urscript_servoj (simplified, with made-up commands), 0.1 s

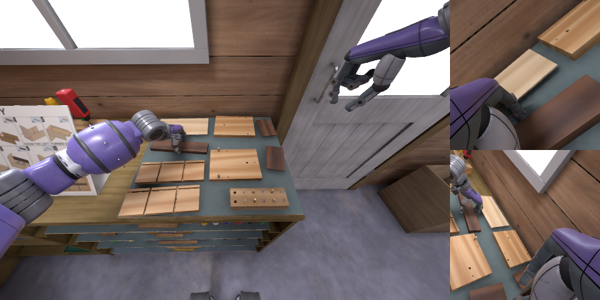R joints 113 75 -59 120 97 -79 12, 438 -244 335, 1 0 -100, 82 57 1, 7, tips 15 31 124, 15 63 126, 7 44 74, -10 40 66. L joints 76 43 -63 91 40 -58 41, 597 191 27, 0 0 -100, -99 13 0, 48, tips 16 -15 125, 20 -78 126, 4 -78 126, -12 -78 122. Torso joints 442. Base. Head 0 49. Camera 160 0 502, 66 0 -76, 0 -100 0
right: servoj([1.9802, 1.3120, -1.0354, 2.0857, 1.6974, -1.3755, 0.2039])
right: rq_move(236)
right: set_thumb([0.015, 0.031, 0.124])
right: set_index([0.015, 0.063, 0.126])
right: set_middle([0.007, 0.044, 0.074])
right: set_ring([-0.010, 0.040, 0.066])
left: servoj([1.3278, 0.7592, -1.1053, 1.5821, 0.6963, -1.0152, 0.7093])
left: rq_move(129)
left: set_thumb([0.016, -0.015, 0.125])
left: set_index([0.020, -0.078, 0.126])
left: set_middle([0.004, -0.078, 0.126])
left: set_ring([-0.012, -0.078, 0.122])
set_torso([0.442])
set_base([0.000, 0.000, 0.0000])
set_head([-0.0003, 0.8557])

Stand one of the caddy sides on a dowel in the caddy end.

right: rq_move(235)
right: set_thumb([0.015, 0.032, 0.124])
right: set_middle([0.007, 0.043, 0.074])
left: servoj([1.3328, 0.7621, -1.1026, 1.5900, 0.7007, -1.0246, 0.7089])
left: rq_move(167)
left: set_thumb([0.019, -0.054, 0.113])
left: set_index([0.020, -0.054, 0.120])
left: set_middle([0.004, -0.065, 0.122])
left: set_ring([-0.012, -0.073, 0.121])
